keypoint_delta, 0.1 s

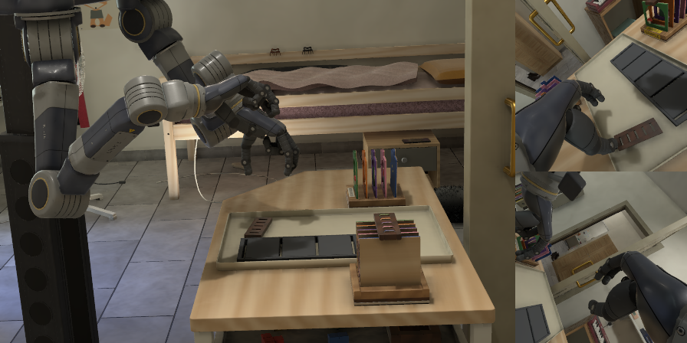R -5 334 1555, 76 64 9, 46 -63 63, 36, tips 15 21 124, 24 72 126, 6 72 126, -10 40 66, -21 39 60. L -4 474 1728, -1 100 -9, -98 0 19, 68, tips 15 -5 124, 24 -88 125, 6 -88 125, -10 -40 66, -21 -39 59. Base. Camera 1446, -1 27 96, 100 6 0

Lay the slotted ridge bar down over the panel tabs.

R500500500500500499500500499t500500500i500500500m500501500l501500500 L474534474507501521498502520t500500500i500500500m500500500r500500500l500500500 B500500500
